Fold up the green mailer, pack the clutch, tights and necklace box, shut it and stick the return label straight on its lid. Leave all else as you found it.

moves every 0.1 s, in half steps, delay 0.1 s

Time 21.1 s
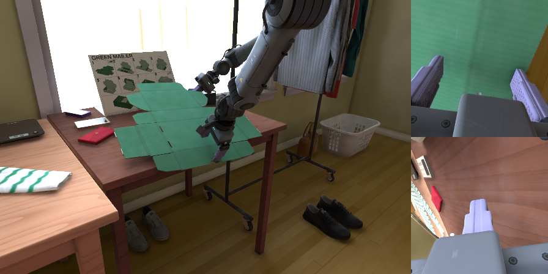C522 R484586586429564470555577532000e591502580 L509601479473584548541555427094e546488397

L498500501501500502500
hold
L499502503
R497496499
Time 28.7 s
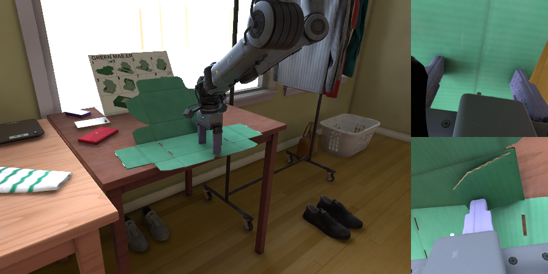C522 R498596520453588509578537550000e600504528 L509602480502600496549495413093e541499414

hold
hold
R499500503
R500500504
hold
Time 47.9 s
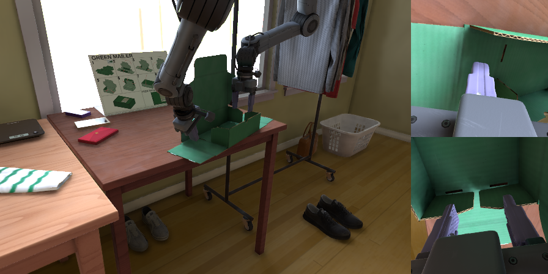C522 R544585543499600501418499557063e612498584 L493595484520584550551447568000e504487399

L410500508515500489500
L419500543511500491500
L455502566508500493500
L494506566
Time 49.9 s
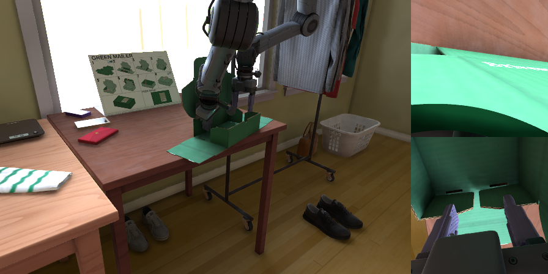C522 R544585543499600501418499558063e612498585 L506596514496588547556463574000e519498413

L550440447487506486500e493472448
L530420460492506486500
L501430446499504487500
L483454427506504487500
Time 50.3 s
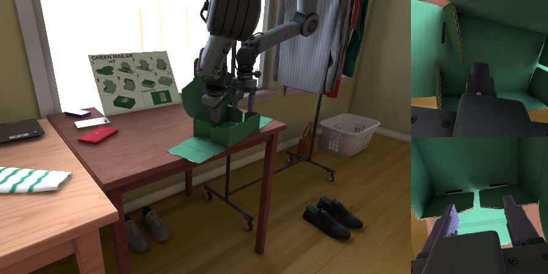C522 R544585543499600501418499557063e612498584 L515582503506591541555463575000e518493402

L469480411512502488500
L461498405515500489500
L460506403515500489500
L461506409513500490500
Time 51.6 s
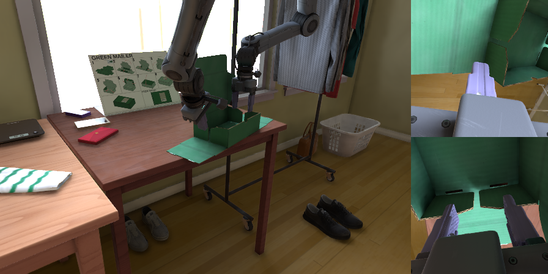C522 R544585543499600501418499557063e612498584 L502581472519582554550445567000e507471382

L440536421515502489500
L442540425515502489500
L447550433515500489500
L466570462509500492500
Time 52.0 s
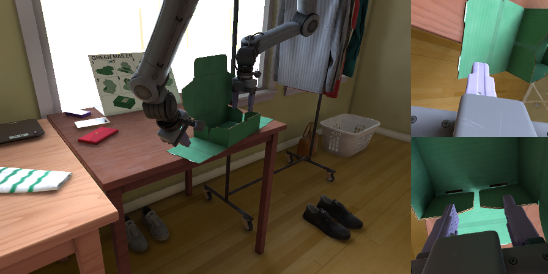C522 R544585543499600501418499557063e612498584 L488589455526574563545434560000e501473385

L491588496
L515584526500500500500
L528566539500500500500
L534536543
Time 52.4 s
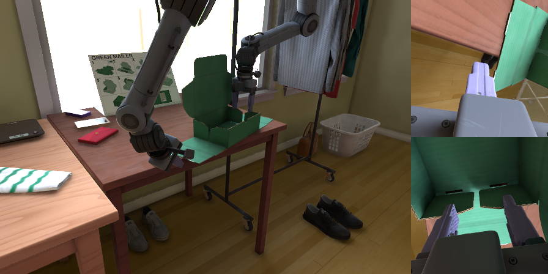C522 R544585543499600501418499557063e612498584 L485605453528569567543429556000e497486402

L533504541
L526470522
L514442508
L517432513e514454432
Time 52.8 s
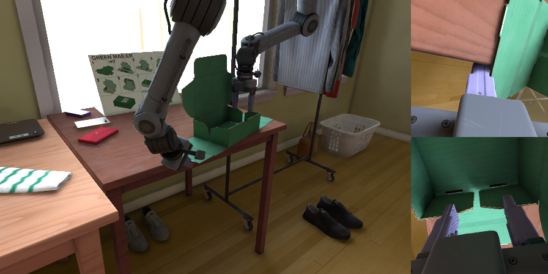C522 R544585543499600501418499557063e612498585 L492607461528570566543429556000e501488403

L523436524500500500540
L528442532500500500540
L530448536502500499540
L531456537502500499540
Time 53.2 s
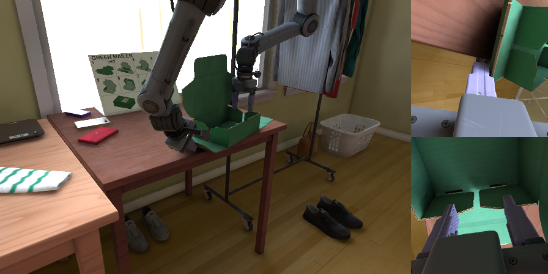C522 R544585543499600501418499557063e612498584 L495593465528570566543430557003e504479390

L534462543502500499540
L532470539502500499534
L530474536
L531478537
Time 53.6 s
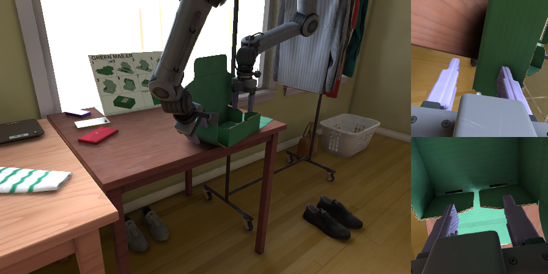C522 R544585543499600501418499557063e612498584 L501584473528570566543429556060e506477387

L531484537
L531490537
L531492537
L531496537498500501500
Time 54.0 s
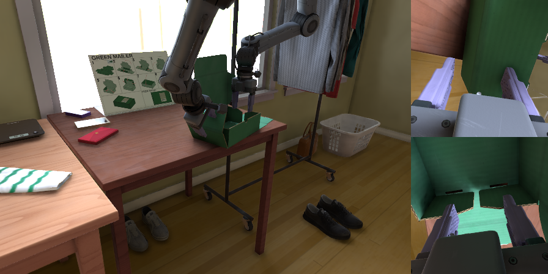C522 R544585543499600501418499557063e612498584 L508580482528569566543429556065e509478387

L531500537497500502500
L530506536493500504500
L526508533489500509500
L519512524480500514500
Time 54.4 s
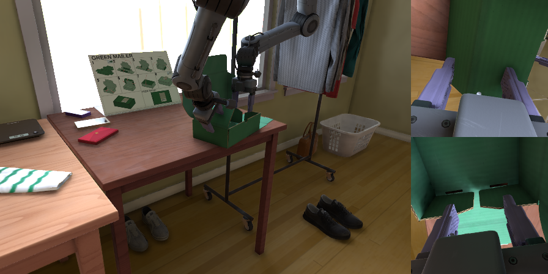C522 R544585543499600501418499557063e612498584 L514580490527572565544431558065e513482390

L512514516474500520500
L509514511469500523500
L507514508469500523500
L506514506470500524500
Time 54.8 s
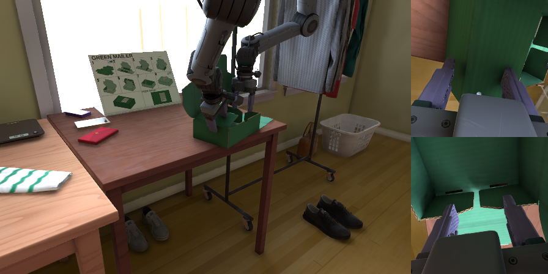C522 R544585543499600501418499557063e612498584 L517583494516585550552450569065e517486393

L503516505468500525500
L502516503467500524500
L499514503470500524500e498524536
L496512500476500526500e478522538
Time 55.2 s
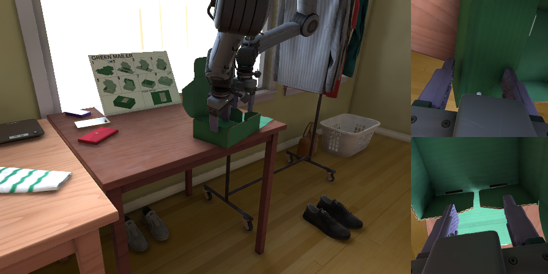C522 R544585543499600501418499557063e612498584 L518586495500596529558476578065e521491399

L488512500481498527500e466520541
L479508500495498531500
L470506504505500532500
L465516507506500526500
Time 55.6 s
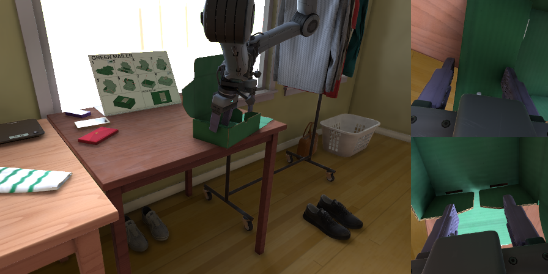C522 R544585543499600501418499557063e612498584 L517588496481597517560498580066e515495407

L462526515507498519500
L461530516506498518500
L462532515505500516500
L463532512504500514500
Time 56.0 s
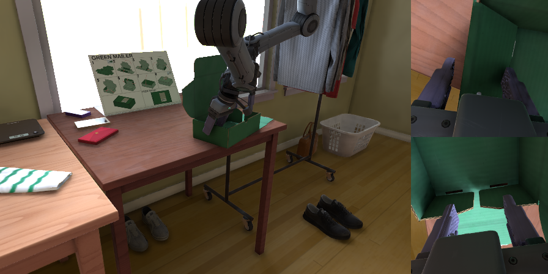C522 R544585543499600501418499557063e612498584 L510593498466591522560504580066e512498413

L465530507505500513460
L474518503503500510460
L487508498500500504460
L495504496500498500460
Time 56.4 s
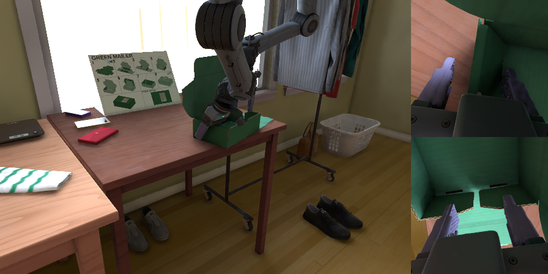C522 R544585543499600501418499557063e612498584 L503598500458587525561507579064e513500417

L494502494500498500460
R500516500499500498500 L489502485497498502463
L489504485
hold
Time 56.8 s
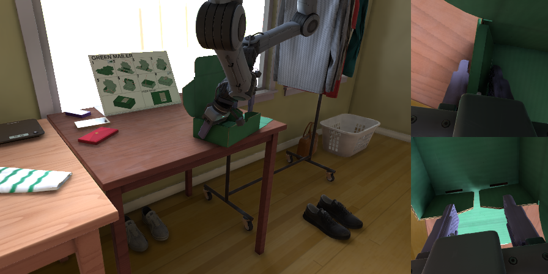C522 R544585543499600501418499557063e612498584 L504598501459587526561504579030e513499417

L490504487
hold
L491504489492500507500
L492504491496500505500
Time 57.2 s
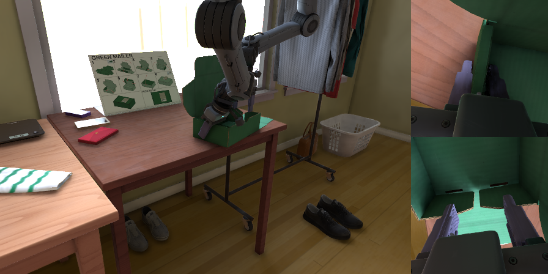C522 R544585543500600501418499557063e612498584 L503598501460588527560503580021e512499416

L494504490497500502500
hold
L496502493496500505500
L496502493
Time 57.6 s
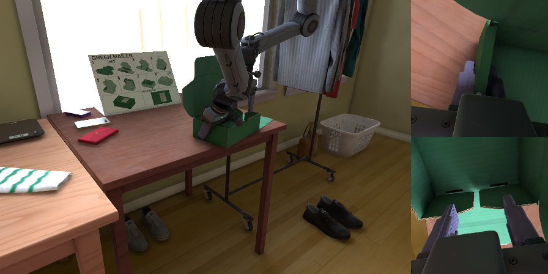C522 R544585543500600501418499557063e612498584 L503599500461588529560501580016e512498415

hold
hold
L497502495498500501500
L497502495502500499500e492498498
L497500495
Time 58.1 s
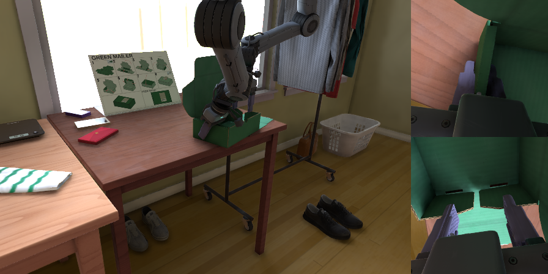C522 R544585543500600501418499557063e612498584 L503599500461588529560500580016e512498415

hold
hold
hold
L498500497498500504510
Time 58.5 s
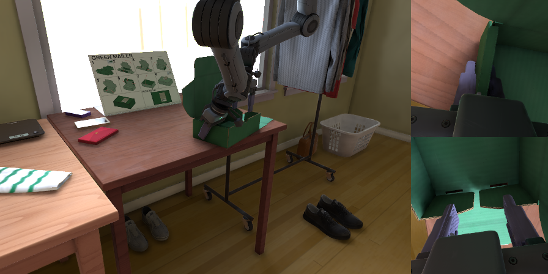C522 R544585543499600501418499557063e612498584 L503599500462588529560499580014e511498414

L497498495496500505505
hold
L496500493496500505500
L497500495496500505491
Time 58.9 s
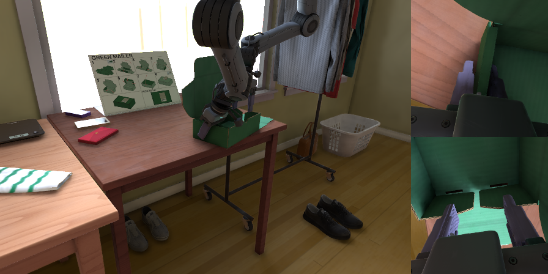C522 R544585543500600501418499557063e612498584 L502599499460588528560502580024e511498415

L503500501498502501476
hold
L497502495498500501500
hold
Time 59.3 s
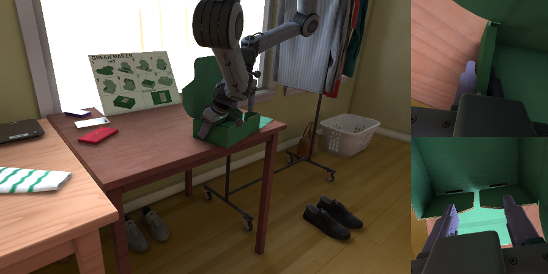C522 R544585543499600501418499557063e612498584 L502599500460587528560502580013e511498415

hold
hold
L497500495500500500500
L497500495503500498500
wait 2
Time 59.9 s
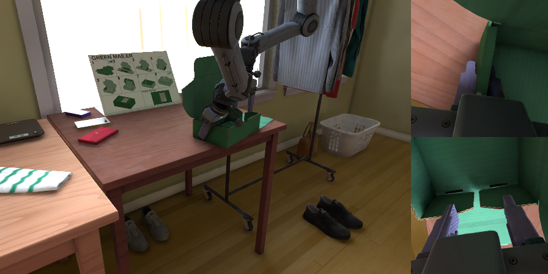C522 R544585543499600501418499557063e612498584 L503599500461587529561500580013e511498414

L499502498500500500507
L500506500
L500514500
L502522499
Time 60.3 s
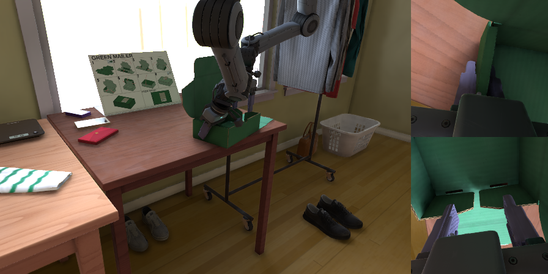C522 R544585543500600501418499557063e612498584 L503599500461587529560500580013e511498415

L502528499
L502532499500500500507
L502532499
L500528500
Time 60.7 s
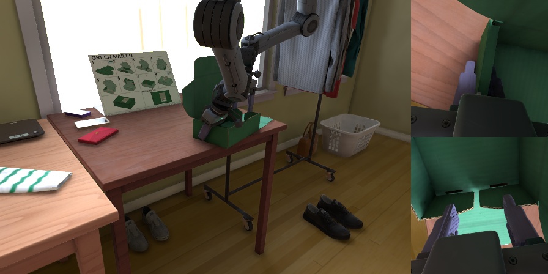C522 R544585543500600501418499557062e612498584 L503600500462588528560500580014e512498415

hold
hold
R501498502 L498520501502500503490
R501480502 L498514501
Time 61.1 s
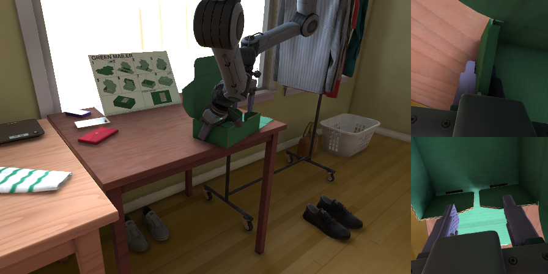C522 R544585543500600501418499557063e612498584 L503600500462588528560500580014e512498415

R501466502 L498506501
R503462505497504502460 L497502502
R515474526486530508460 L491500508504502502500
R527488551479558515460 L483500515
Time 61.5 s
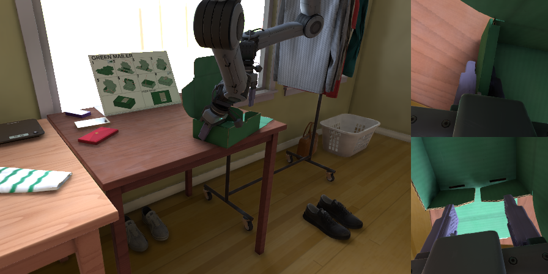C522 R545579543498600498421500561065e615499581 L503600500462588528560500580013e512499415

R532492567473570518500 L481502518
R531492565470572520500 L480502517501500502500
R531498565469572518460 L479502515
R532504567468572516464 L480502514501502502500
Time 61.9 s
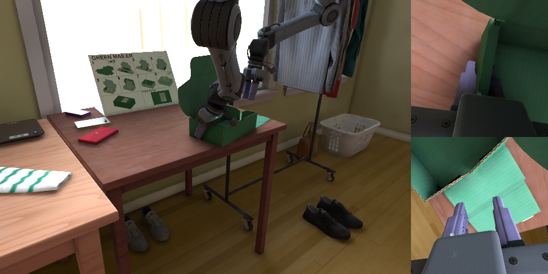C522 R552577557481597483461509592029e635487590 L498600503463588529561500579013e510499416

R535512568463570512500 L480502517e486500513
R536520565458568508500 L479502515
R533530564454568501500 L477502516
R535538563451564499500 L480502514501502502500
